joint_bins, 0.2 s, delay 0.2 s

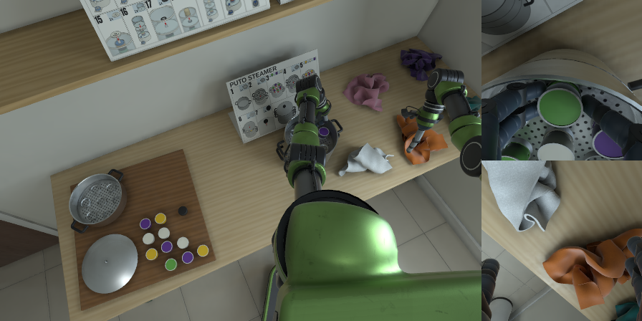R joints -4 58 22 3 -115 4, 697 -173 180, 7 1 -100, 100 0 7, 126, tips 0 -75 146, 12 74 147, -12 74 147. L joints 2 43 41 34 -83 90, 705 201 117, -2 11 -99, 10 -99 -12, 34, tips 0 26 145, 12 -24 146, -12 -25 146. Torso joints 733. Base. Camera 13 306 1131, 41 13 -90, 21 -98 -5

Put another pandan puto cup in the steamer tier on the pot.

128 128 128 128 128 128 255 128 128 128 128 128 128 128 128 128 128 128 128 128 128 128 40 128 136 130 128 122 130 128 121 130 128 128 128 128
